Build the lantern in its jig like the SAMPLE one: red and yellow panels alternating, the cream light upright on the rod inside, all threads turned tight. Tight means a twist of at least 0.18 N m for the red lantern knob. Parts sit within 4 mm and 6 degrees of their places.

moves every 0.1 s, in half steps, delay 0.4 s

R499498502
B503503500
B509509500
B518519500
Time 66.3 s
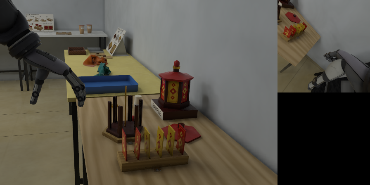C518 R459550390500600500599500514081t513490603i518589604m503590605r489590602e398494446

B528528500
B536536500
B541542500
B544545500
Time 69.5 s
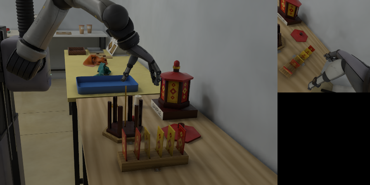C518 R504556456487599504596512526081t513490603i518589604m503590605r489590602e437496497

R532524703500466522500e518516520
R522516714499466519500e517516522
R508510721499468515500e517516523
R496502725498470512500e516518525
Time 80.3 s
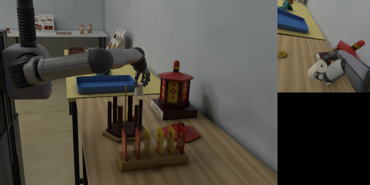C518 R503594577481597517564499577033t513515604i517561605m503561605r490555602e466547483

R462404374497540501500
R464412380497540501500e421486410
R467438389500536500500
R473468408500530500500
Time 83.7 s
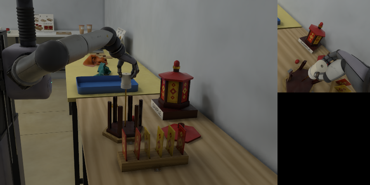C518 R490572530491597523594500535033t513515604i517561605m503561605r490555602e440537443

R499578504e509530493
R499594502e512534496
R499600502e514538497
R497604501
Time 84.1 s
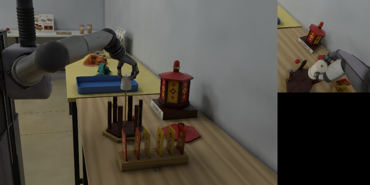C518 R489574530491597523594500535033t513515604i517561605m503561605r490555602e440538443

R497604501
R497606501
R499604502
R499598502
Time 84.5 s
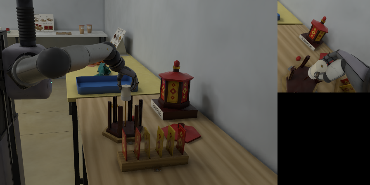C518 R490585530492597523594499535033t513515604i517561605m503561605r490555602e442542442

R499588504
R497570501
R497552501
R497530501
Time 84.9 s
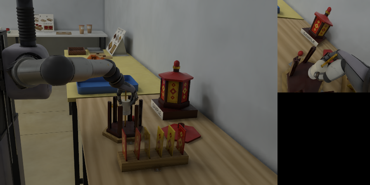C518 R490604530492597524594499535033t513515604i517561605m503561605r490555602e444548442

hold
hold
hold
R499500502
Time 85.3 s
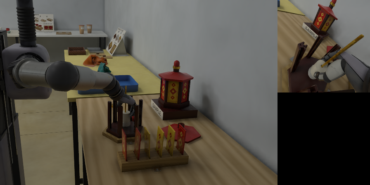C518 R490615530492597524594499535033t513515604i517561605m503561605r490555602e447552443

hold
Rt500507499i500496499
R499498502t500502500i500499500m500499500
R499496502t500499500i500501500m500501500r500501500
Rt500498500i500502500m500502500r500503500
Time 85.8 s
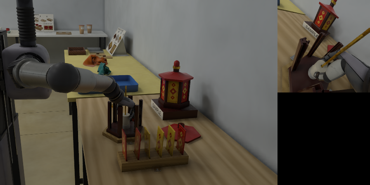C518 R489618530492597524594499535033t513515604i517561605m503561605r490555602e447553444

R499494502t500497500i500503500m500504500r500504500
R499484502t500496500i500504500m500505500r500505500
R497470501t500496500i500506500m500506500r500511500
R497446501r500511500
R499418502t500499500m500503500r500508500e482472491
R499388502i500501500e478464491
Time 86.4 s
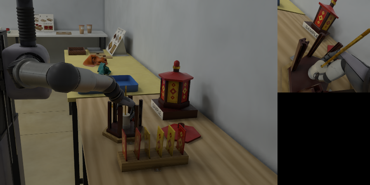C518 R490618530492597524594499535039t512513604i518564605m503563605r490558602e447553444

R499366502e475456493
R497356503e476454495
R497360503e479454499
R497378503e484462503
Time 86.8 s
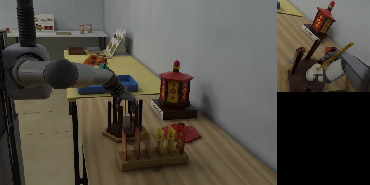C518 R490609530492597524594499535047t512509604i518569605m503569605r490569602e446550443

R497402503
R497436503
hold
hold
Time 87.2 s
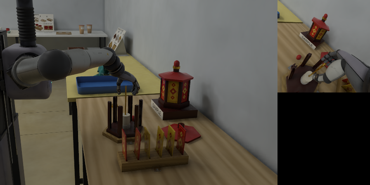C518 R490588530492597524594499535047t512509604i518569605m503569605r490570602e442543442

hold
hold
hold
Rt500499500i500501500m500499500
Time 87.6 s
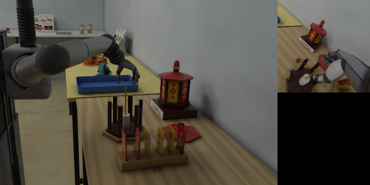C518 R489578531492597524594499535047t512509604i518569605m503569605r490570602e441539442

Rt500495501i499506501m500492498r500495499
Rt500488500i497513500m501475483r500480491
Rt501483499i496517498m502470467r501465471
Rt500485498i496514497m502478462r502470458
Rm501491474r502485463
Ri499503499
Rm500499496r501499494
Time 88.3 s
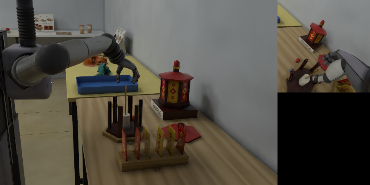C518 R489578531492597524594499535050t512505605i517576606m503559601r490563600e441539442

Rr500500498
hold
R499498502t501504502i500496502
R498480499t501500500i500500501
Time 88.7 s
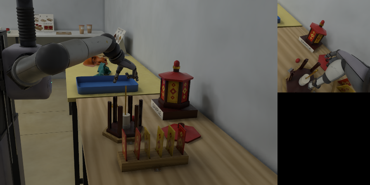C518 R489578531492597524594499535060t512490603i513589603m505537564r492534557e441539442

R500454494498500499500t500503501i500496501
R501450464494502498500t500506502i500493502
R501468423491506495500t500501501i500498501
R500500387488508491500t500508500i500498499
R501528363486510491500t500505500i500498499
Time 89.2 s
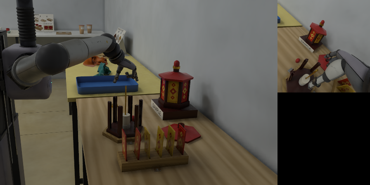C518 R489577530492597524594499535058t513491604i513588604m505536563r492534555e441539442

R501546357486510492500t500510500i500492499
R503552356484510492500t500510499
R503556358484510492500t500510499
R502556355484510492500t500510500i500494499
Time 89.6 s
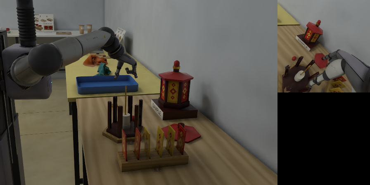C518 R490572521495598520594498533051t513495605i513581606m505536563r492534555e435540438

R502556355485510490500t500510500i500489500
R502556355485510490500t500510500i500488500
R501562372486510492500t500509500i500488500e421572489
R501570396487508495500t500500499i500497500
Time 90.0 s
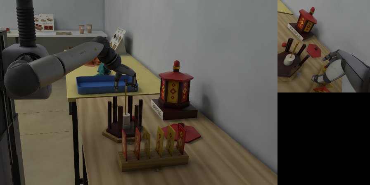C518 R491579498500599513596496528035t513508604i513573606m505536563r492534555e422553428

R501572430491506496500t500504499i500493499m500500498r500500499
R500566460t500503500i500497500m500501500r500500501
R500548483t500503501r500500501
R500528494t500502500m500500501
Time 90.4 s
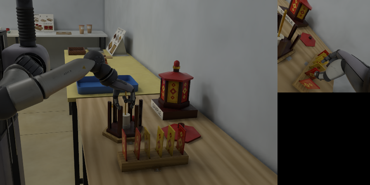C518 R491587478506600507597493524020t513517604i513562606m505536563r492534555e409568424

Rt500502499i500496499r500500499
Rt500501500i500499500r500500499
R499500502
hold
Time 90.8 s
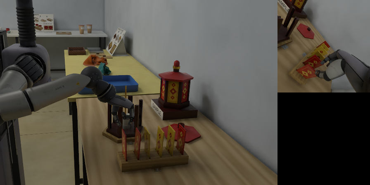C518 R492599466508600502597492522013t513522604i513556605m505537562r492534556e402573424

hold
R499510502
R499526502
R499538504
R499538504t500502500i500498500
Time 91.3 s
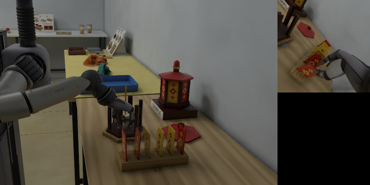C518 R492600466508600502597492522011t513523604i513555606m505536562r492534555e402573424

R499528504t500505500i500494500
R499518502
Rt499505500i500494500
R500504500t499505500i500494500
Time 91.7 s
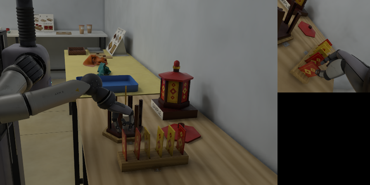C518 R492604466508600502597492522011t513523605i513555606m505536562r492534555e401574424

R499502502t500505500i501494500
Rt500505500i501494499
Rt500505500
Rt500502499i500496499
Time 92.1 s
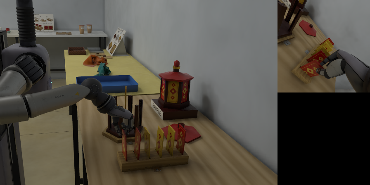C518 R491607466508600502597492522002t513528605i513549606m505536562r492534555e400574424

Rt501507497i501492497m500500499r500500499
Rt501510496i502487495m500500497r500500497
Rt501511496
R499482502t501509497i502491497m500500497
R499458502t501507498i501493498m500500497r500500498
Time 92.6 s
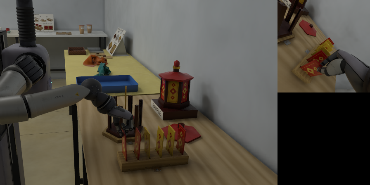C518 R491607466508600502597492522000t512532605i514545606m505536562r492534555e400574424

R501426503r500500498
R501400503498500499500t501506498i501493498m500500497r500500498
R499374508498502499500t501506498i501494498r500501498
R496356516500504500500t501505498i501495498m500501498
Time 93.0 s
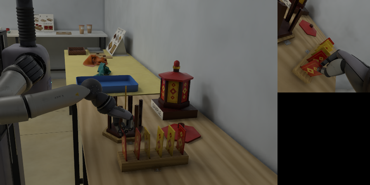C518 R491607466508600502597492522000t512532604i514544605m505537559r492534552e400574424

R487356544500510500500
R479370578500516500500i500497499m500500501
R473394612500524500500r500500501
R468420635500528500500
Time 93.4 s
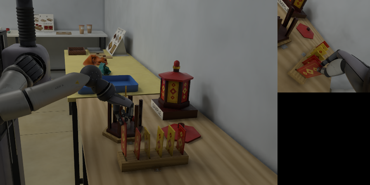C518 R491594466508600501597492521000t512531605i514543606m505537556r492534550e403572424

R464442651500532500500
R462458657500534500500
R460466660500536500500
R460470662500536500500
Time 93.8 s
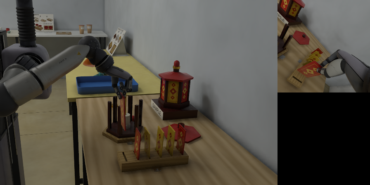C518 R489574475508600501599492514000t512530605i514542605m505537556r492535549e412563425

R458472662500536500500i500498499e591364631
R458472662500536500500e582376651
R461488648501532498500
R467512627501528498500
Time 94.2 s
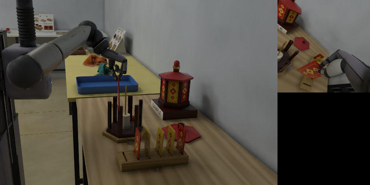C518 R484565499508600499600492497000t512530604i514542605m505537557r492535550e427543432

R476534591
R486546553502512501500
R493542525
hold
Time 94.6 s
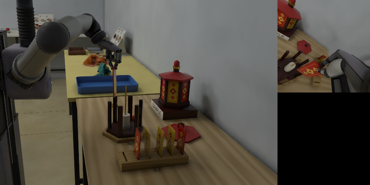C518 R477561523508600497597492478000t512530604i514542605m505537557r492535550e441523454

R499512504500500500500
hold
R499500502
hold
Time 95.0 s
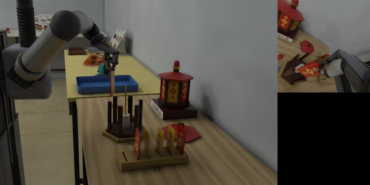C518 R475566534508600497595492470000t512530604i514542605m505537557r492535550e445518467

hold
R500500500502506501500
R503500499505514504500e507504503
R503500499504516506500
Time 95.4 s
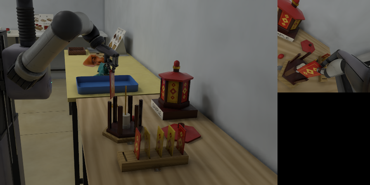C518 R475569534508600497595492470000t512530604i514542605m505537557r492535550e446518467

hold
hold
hold
hold
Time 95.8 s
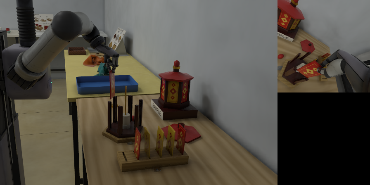C518 R475569534507600498594493467000t512530604i514542605m505537557r492535550e446518467

R499502502
R497508501
R497512501
R497514501
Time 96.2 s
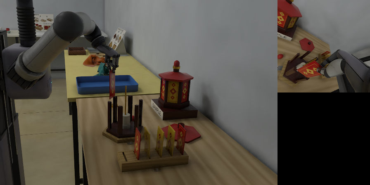C518 R475569534505600499593495463000t512530604i514542605m505537557r492535550e447519468

R499514502
R499514502
R499512502
hold
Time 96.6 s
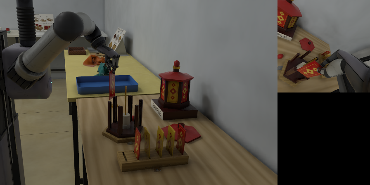C518 R475570534505600499593495463000t512530604i514542605m505537557r492535550e447519468

hold
hold
hold
R499514502
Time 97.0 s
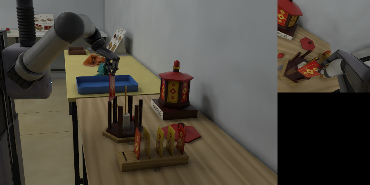C518 R475572534505600499593495463000t512530604i514542605m505537557r492535550e448519468

R499532502
R499560502e521520508
R499580502e528528511
R499594502e533534515
R497600501e533534519
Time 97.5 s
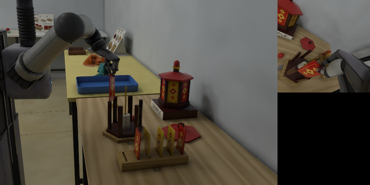C518 R475573534505600499593495463000t512530604i514542605m505537557r492535550e448519468

R497596501e533534521
R497588501e531532520
R497570501
R497552501
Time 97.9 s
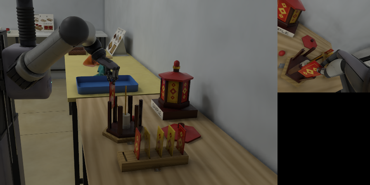C518 R475582534505600499593495463000t512530604i514542605m505537557r492535550e451523470

R497532501
hold
hold
R499500502
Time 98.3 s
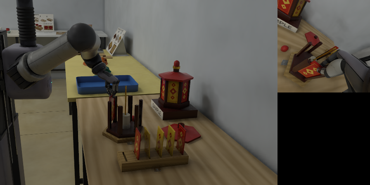C518 R475598534505600499593495462000t513530604i514543605m505537557r492535550e456528473

hold
hold
R499498502t501503500i500499500
R499496502t500499500i500501500
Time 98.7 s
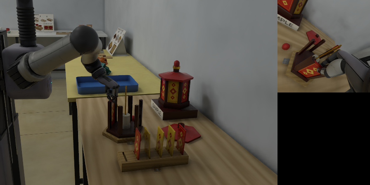C518 R475602534505600499593495463000t513530604i514543605m505537557r492535550e457529474

R499486502t500498500i500501500
R500472500t500497499i500502500
R501448498t500496500i499503501
R504432489501496498500t500493500i498511500m500500501r500500501e471480463
R519432456501488498500t500495500m500500503r500499503e457496417
R536446415501476498500t500501500i499505499m500500504r500499504e438522370
